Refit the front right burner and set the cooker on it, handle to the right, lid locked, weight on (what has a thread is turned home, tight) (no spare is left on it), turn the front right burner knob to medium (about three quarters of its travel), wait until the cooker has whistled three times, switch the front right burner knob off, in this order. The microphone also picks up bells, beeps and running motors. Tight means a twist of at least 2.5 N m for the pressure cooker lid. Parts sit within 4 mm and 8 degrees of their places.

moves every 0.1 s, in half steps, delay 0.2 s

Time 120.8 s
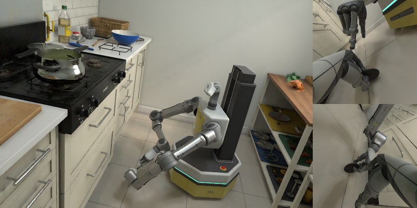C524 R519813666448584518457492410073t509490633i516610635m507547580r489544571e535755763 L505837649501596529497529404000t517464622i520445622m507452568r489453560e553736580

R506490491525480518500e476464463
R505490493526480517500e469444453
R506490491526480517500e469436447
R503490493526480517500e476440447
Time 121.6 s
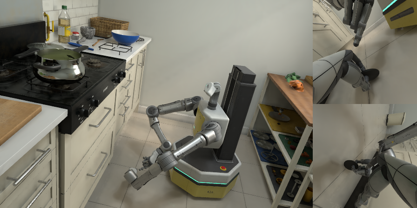C524 R520809662422557525485521403073t509490633i516610635m507547580r489544571e526733742 L505837649501596529497529404000t517464622i520445622m507452568r489453560e553736580

R503492493526480517500e498424418
R502490494526480517500e505424416
R502490494526480517500e510436425
R504492495524482516500e515452435
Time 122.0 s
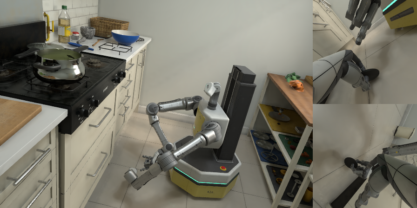C524 R520807661411541521496538408073t509490633i516610635m507547580r489544571e525717725 L505837649501596529497529404000t517464622i520445622m507452568r489453560e553736580

R504492495521484513500e515458446
R501492496517488511500e514472458
R501496498510494506500
R500496500
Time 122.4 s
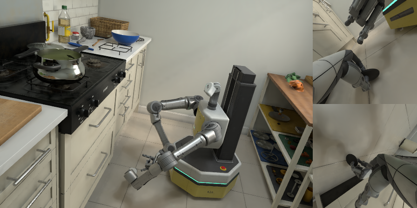C524 R520804659405526514503555416073t509490633i516610635m507547580r489544571e528709713 L505838649501596529497529404000t517464622i520445622m507452568r489453560e553736580

hold
Lt500495499i501505498
hold
Ri502502499m500500504
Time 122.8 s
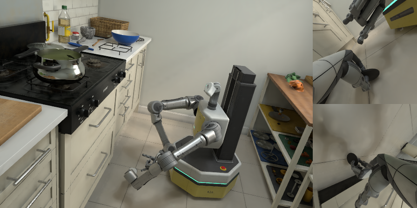C524 R520804659404525514503556417073t509490633i516610635m507547580r489544571e529708712 L505837649501596529497529404000t517464622i520445622m507452568r489453560e553736580

Ri505502500m499503523
Ri507503500m498526545
Ri507503500m500551546
Rm501559528
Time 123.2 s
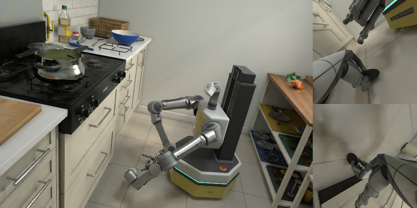C524 R520804659404526514503556417073t509490633i520610635m506548597r489544571e529708712 L505837649501596529497529404000t517464622i521446623m507452568r489453560e553736580

Ri502501500m502536508
Rm501518501
hold
L500498500
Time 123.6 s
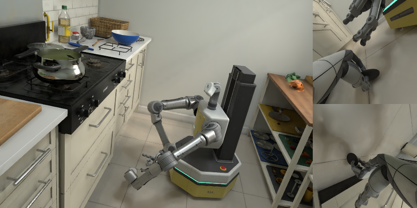C524 R520804659404526514503556417104t509490633i525612635m507609635r489544571e529708712 L505837649501596529497529404000t517464622i521446623m507452568r489453560e553736580

L500490500
L500480500
L499472502
L499470502
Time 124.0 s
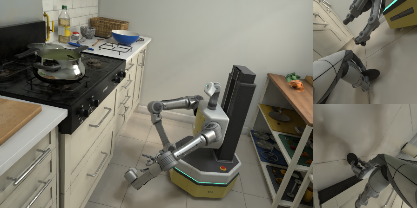C524 R520804659404526514503556417104t509490633i525611635m507612636r489544571e529708712 L505836649501596529497529404000t517464622i521446623m507452568r489453560e553734580

L497460501
L496448505
L493440506
L493440506
